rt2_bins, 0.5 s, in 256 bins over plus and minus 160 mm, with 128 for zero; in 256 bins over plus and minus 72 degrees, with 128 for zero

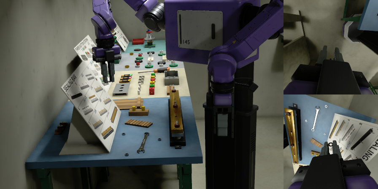R 407 -225 262, 0 -1 -100, 89 -45 0, 15. L 420 260 172, 0 0 -100, -86 -50 0, 26. Base. Camera 1388 802 655, -71 -63 -31, -64 76 -6

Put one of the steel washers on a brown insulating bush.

0 87 197 87 128 128 140 220 128 128 128 128 128 128 185 128 128 128
